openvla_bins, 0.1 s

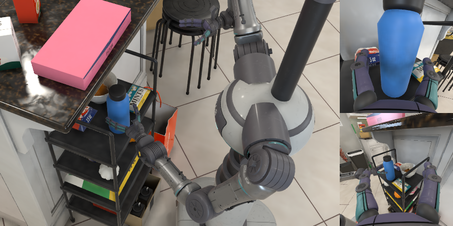R 61 -249 1310, -90 36 -25, -44 -73 52, 83, tips 0 -50 96, 8 49 97, -8 49 97. L -150 2 1316, -60 -69 42, 80 -45 40, 83, tips 0 50 95, 8 -49 97, -8 -49 97. Camera 1812, 6 -61 -79

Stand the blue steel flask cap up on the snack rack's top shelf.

128 128 128 128 128 128 255 128 128 128 128 128 128 128 128 128 135 134 120 121 131 125 254 128 128 128 128 128 128 128 128 128
